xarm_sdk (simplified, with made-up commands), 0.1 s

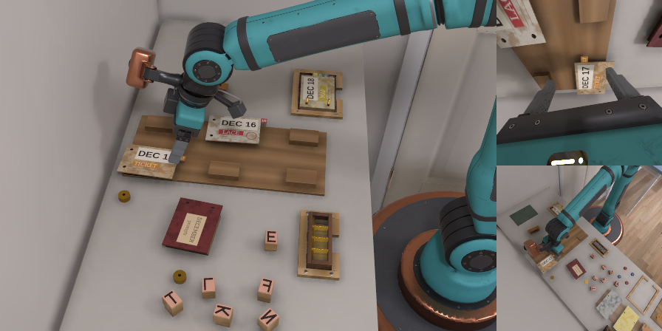R 658 -242 66, 28 -15 -95, 28 96 -6, 89. Camera 795 606 906, -22 -64 -73, -95 30 2
arm.set_servo_cartesian([657.5, -242.5, 65.7, -176.1, 18.3, 165.0])
arm.set_gripper_position(691)

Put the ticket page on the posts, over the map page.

arm.set_servo_cartesian([699.2, -232.4, 61.0, -179.8, 19.0, 154.2])
